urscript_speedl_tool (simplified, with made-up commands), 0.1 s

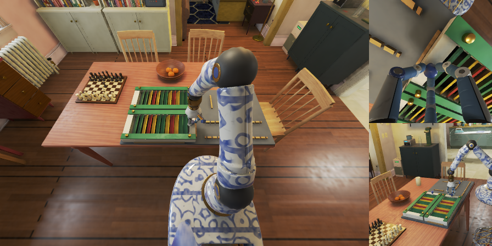R 51 698 457, 0 100 0, -100 0 -7, 23, tips 0 -19 146, 17 10 146, -17 11 146. Base. Head 0 57. Camera 783, 0 84 54, 100 0 0

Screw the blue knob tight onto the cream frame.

speedl(in_tool([0.000, 0.000, 0.000, -0.01, -0.04, 2.03]), a=5)
rq_move(241)
set_thumb([0.000, 0.000, 0.000])
set_index([0.000, 0.000, 0.000])
set_middle([0.000, 0.000, 0.000])
set_base([0.000, 0.000, 0.00])
set_head([0.00, 0.00])
